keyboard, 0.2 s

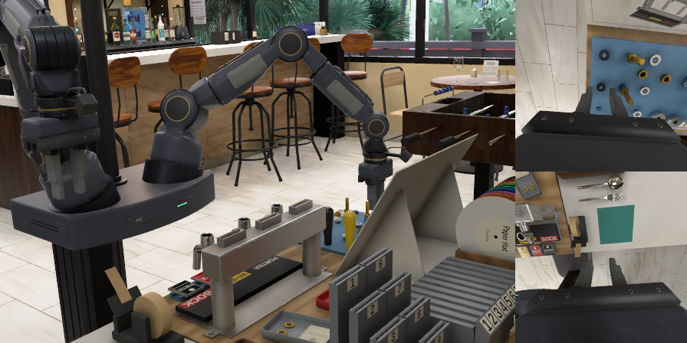R -318 268 966, 0 100 0, -64 0 -77, 30. L 304 536 1638, 1 100 0, -64 0 -77, 30. Base. Camera 579, -1 25 97, 100 4 0

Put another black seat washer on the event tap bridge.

L> a1 f9
